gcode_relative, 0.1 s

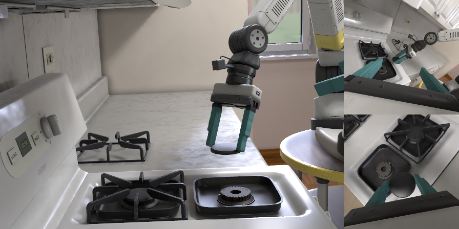R 487 286 1006, 27 35 -90, 79 -61 0, 73. L 294 473 1182, 67 -65 -35, -61 -75 24, 110. Camera 593 1373 1307, 2 -98 -20, -100 -1 -5

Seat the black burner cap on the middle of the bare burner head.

T1 G91 G1 X-4.3 Y21.7 Z-4.3 A0.0 B0.0 C0.0 S63.0
